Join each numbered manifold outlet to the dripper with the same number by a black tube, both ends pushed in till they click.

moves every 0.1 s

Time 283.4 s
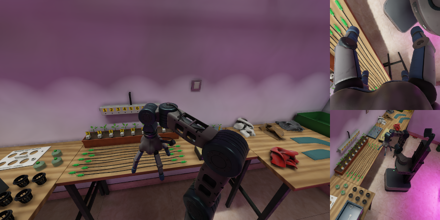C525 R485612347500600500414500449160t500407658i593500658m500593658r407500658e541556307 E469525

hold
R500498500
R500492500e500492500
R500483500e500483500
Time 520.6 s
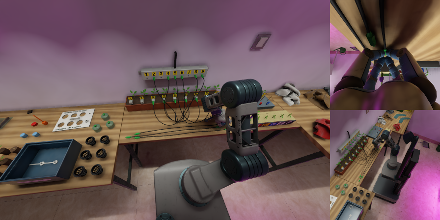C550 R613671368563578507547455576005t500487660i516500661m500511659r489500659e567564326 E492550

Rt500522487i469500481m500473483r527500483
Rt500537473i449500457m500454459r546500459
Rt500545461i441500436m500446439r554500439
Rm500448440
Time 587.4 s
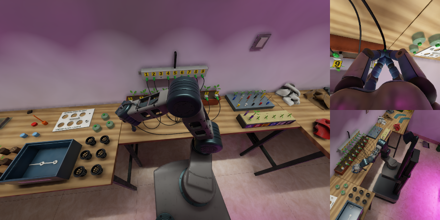C550 R440644365476580555413457523003t500487659i513500660m500509657r494500657e514555311 E492550

R492497513500519500500
R492498516500518500500
R492502523501516500500
R493506530501512500500
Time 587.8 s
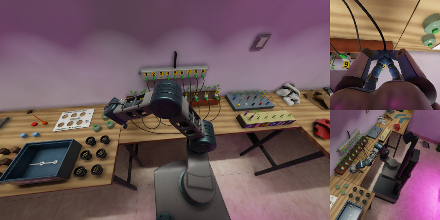C550 R437644373491580559421458545003t500487659i513500660m500509657r494500657e502560313 E492550

R495509533500506500500
R496509531500502500500
R498506526
R498503518
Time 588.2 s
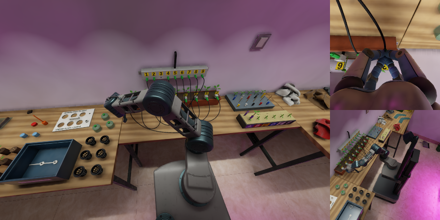C550 R436647385493580559423458548003t500487659i513500660m500509657r494500657e496564319 E492550

R499501509
hold
hold
hold
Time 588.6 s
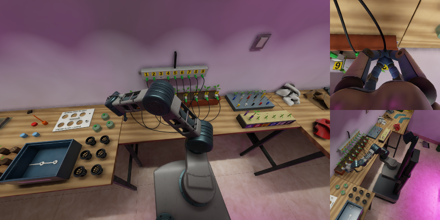C550 R435647387493580560423458547003t500487659i513500660m500509657r494500657e495565320 E492550

hold
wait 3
R500499501
R500498503
R500499505
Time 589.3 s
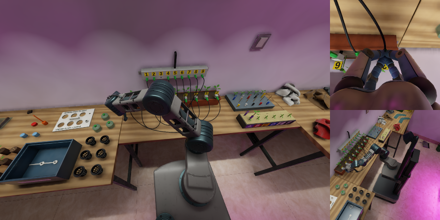C550 R435647387493580560423458547003t500487659i513500660m500509657r494500657e495565321 E492550

R500500506
R500500506
R500500506
R499500505
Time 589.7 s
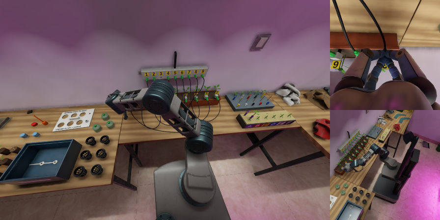C550 R435647390493580560423458547003t500487659i513500660m500509657r494500657e495565322 E492550

R499499506
R500499508
R501500511
R501500513
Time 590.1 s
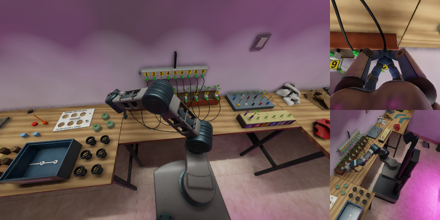C550 R435647391493581559422459547003t500487659i513500660m500509657r494500657e494566323 E492550

R501499515
R500501501500500500500 B500500500
hold
hold
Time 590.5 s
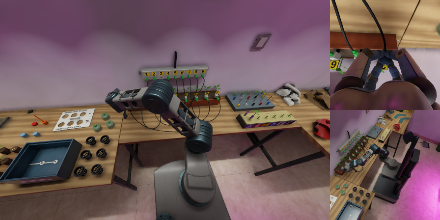C550 R435647390493581558422460548004t500487659i512500660m500509657r494500657e494565322 E492550

hold
hold
hold
R499499500
hold
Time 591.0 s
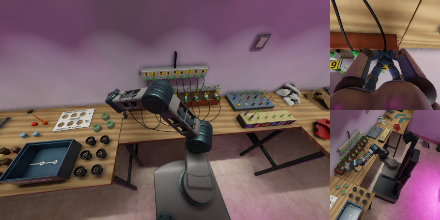C550 R435647390493581558422459547004t500487659i512500659m500509657r494500657e494566323 E492550

hold
R500499501
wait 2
R499499501
R498499502
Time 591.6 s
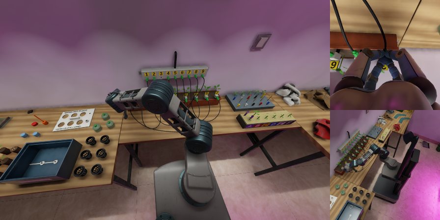C550 R435647390493581558422459547004t500487659i512500659m500509657r494500657e494566323 E492550

R498499502
R499498502
R500498503
R501499503
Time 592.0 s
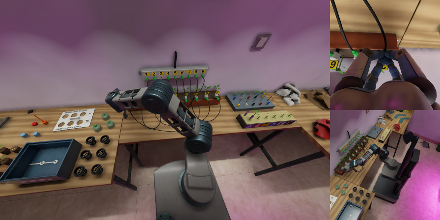C550 R435647391493581558422460547004t500486659i512500659m500509657r495500657e494566323 E492550

R501500504
R500501503
R499501504
R499500504
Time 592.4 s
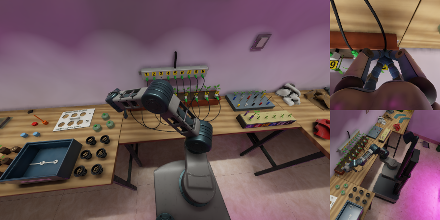C550 R435648391493581558422460547004t500486659i512500659m500509657r495500657e494566323 E492550

R499499504
hold
R500499504
hold
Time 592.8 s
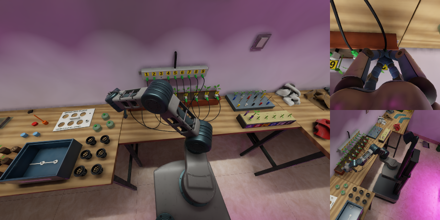C550 R435647391493581558422460548004t500486659i512500659m500509657r495500657e494566323 E492550

hold
hold
hold
hold
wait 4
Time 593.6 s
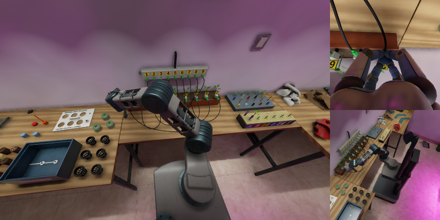C550 R435647392493581558422460547004t500486659i512500659m500509657r495500657e494566323 E492550

R500500504502500500500
R500500506503500501500
R500500508504500501500
R500499510504500501500
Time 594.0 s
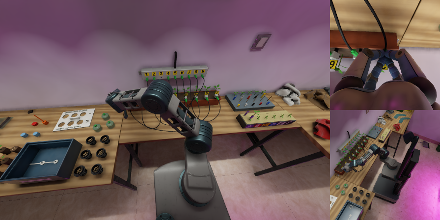C550 R434647392493580560422458546004t500486659i512500659m500509657r495500657e493566323 E492550

R499500512504500501500
R499500513505501501500
R500500515
R500500517
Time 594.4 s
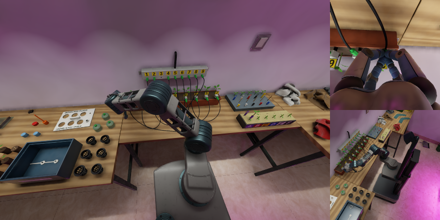C549 R434647393493578562422457545005t500486659i512500659m500509657r495500657e493567324 E492550

R501500519
R501500521
R499502502500500500500 B500500500
hold
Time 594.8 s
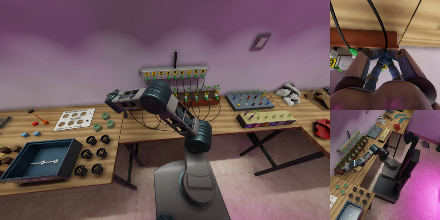C550 R434647393494579561421458546005t500486659i512500659m500509657r495500657e493566324 E492550

R499502502
hold
R499501503
hold
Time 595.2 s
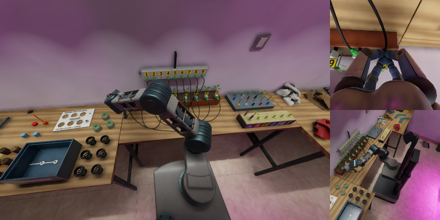C550 R434647392494579561421458545005t500486659i512500659m500509657r495500657e492566323 E492550

hold
hold
R499501503
hold
R499501504
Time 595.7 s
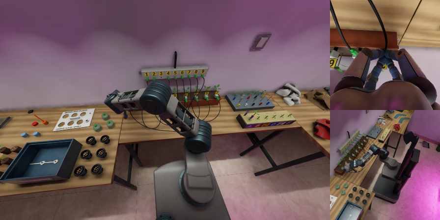C550 R434647392494579561421458545005t500486659i512500659m500509657r495500657e492566323 E492550

hold
hold
R499501504
R499501506502500501500
R499501508504500501500
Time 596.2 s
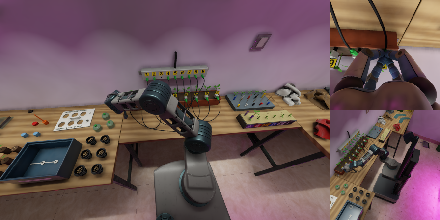C550 R434647393494578562421458545005t500486659i512500659m500509657r495500657e492566323 E492550

R499500510504500501500
R499500512504500501500
R499500513505500501500
R500500516
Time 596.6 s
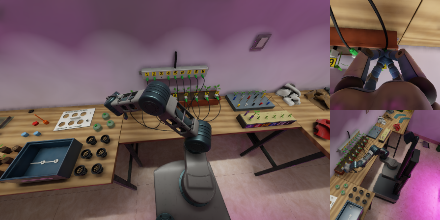C549 R434647393494576564421457543005t500485659i512500659m500509657r495500657e491567323 E492550

R500500518504500502500
R500500520
R500500522
R500500523
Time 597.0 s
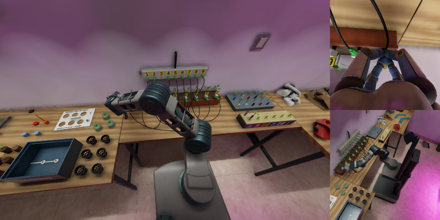C549 R434647394493576564421457543005t500485659i511500659m500509657r495500657e491567324 E492550

R500502502500500500500 B500500500
Ri446500439
hold
hold
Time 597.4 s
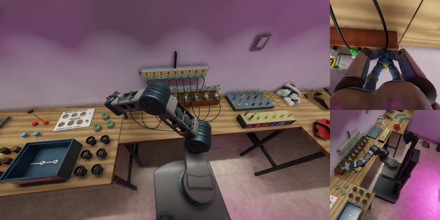C550 R434648392494577563421458543005t500485659i511500659m500509657r495500657e492566322 E492550

R498502503
hold
hold
hold
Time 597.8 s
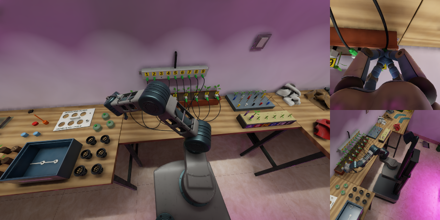C550 R434648393494577564421457543005t500485659i511500659m500509657r495500657e491567322 E492550

hold
R499501502
hold
R499501501
R499501500
R498501499
R496501499
hold
